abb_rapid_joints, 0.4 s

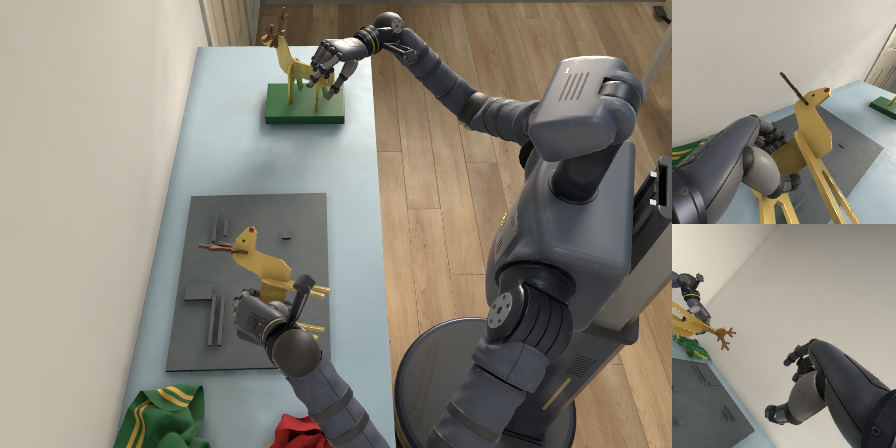R joints 37 40 0 99 106 -65 -41, 571 -224 293, 40 67 -63, 30 55 78, 45, tips 15 6 125, 15 88 126, 6 44 74, -10 40 66, -21 39 59. L joints 22 55 -2 119 77 -71 45, 508 250 189, 4 -64 -77, -100 -2 -3, 44, tips 16 -16 124, 21 -75 126, 4 -75 125, -12 -75 122, -28 -70 109. Torso joints 624. Base. Camera 224 705 1153, 19 -56 -81, -95 -32 0
T_ROB_R: MoveAbsJ [36.8,39.9,-0.2,98.5,105.8,-64.9,-41.2], vmax, fine, tool0;
T_ROB_R: g_MoveTo 45.1;
T_ROB_R: Set_thumb [14.9,5.6,124.6];
T_ROB_R: Set_index [15.0,87.6,125.5];
T_ROB_R: Set_middle [6.4,43.9,73.8];
T_ROB_R: Set_ring [-9.6,40.4,66.3];
T_ROB_R: Set_little [-21.4,38.9,59.1];
T_ROB_L: MoveAbsJ [22.3,55.3,-1.7,118.5,76.6,-71.3,45.5], vmax, fine, tool0;
T_ROB_L: g_MoveTo 44.3;
T_ROB_L: Set_thumb [15.8,-15.9,124.5];
T_ROB_L: Set_index [21.0,-75.3,125.7];
T_ROB_L: Set_middle [4.5,-75.0,125.5];
T_ROB_L: Set_ring [-12.2,-74.6,122.1];
T_ROB_L: Set_little [-27.8,-70.2,109.2];
Set_torso [623.7];
Set_base [0.0,0.0,0.0];

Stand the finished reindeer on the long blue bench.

T_ROB_R: MoveAbsJ [37.0,39.9,-0.4,98.7,105.5,-64.7,-40.9], vmax, fine, tool0;
T_ROB_R: g_MoveTo 45.6;
T_ROB_R: Set_thumb [15.0,4.9,124.6];
T_ROB_R: Set_index [15.0,88.4,125.5];
T_ROB_R: Set_middle [6.4,44.0,73.6];
T_ROB_R: Set_ring [-9.6,40.4,66.4];
T_ROB_R: Set_little [-21.5,38.9,58.4];
T_ROB_L: MoveAbsJ [10.3,59.0,10.6,121.2,79.2,-70.0,45.2], vmax, fine, tool0;
T_ROB_L: g_MoveTo 29.2;
T_ROB_L: Set_thumb [16.5,-43.0,118.4];
T_ROB_L: Set_index [20.8,-59.7,122.5];
T_ROB_L: Set_middle [4.6,-66.7,123.3];
T_ROB_L: Set_ring [-12.1,-71.7,121.7];
T_ROB_L: Set_little [-27.8,-70.0,109.2];
Set_base [0.2,0.0,-3.9];
